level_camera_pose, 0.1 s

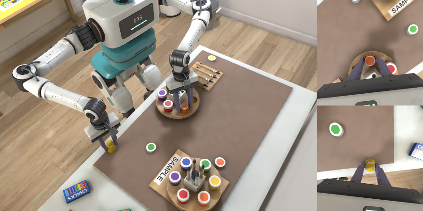R -269 987 564, 0 100 0, -80 0 -60, 39. L 56 954 731, 7 98 -16, -93 0 -38, 50. Base. Camera 1790, -5 79 61, 100 6 0
R433747391500600500420500440039 L514738433507598484407500462050 B500500500

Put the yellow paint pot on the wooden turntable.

R435742392500600500420500440029 L515733434507598484407500462050
